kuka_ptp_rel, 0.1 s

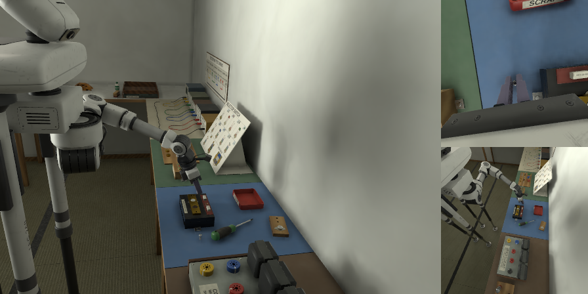R joints -101 97 108 119 104 52 -33, 617 307 27, 35 6 -93, 18 -98 1, 10. Torso joints 660. Base. Camera 491 -907 709, 16 92 -37, 99 -14 7

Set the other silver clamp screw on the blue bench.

PTP_REL {A1 0.03, A2 -0.03, A3 0.02, A4 -0.05, A5 0.01, A6 0.00, A7 0.02}
GRIP(0.0)
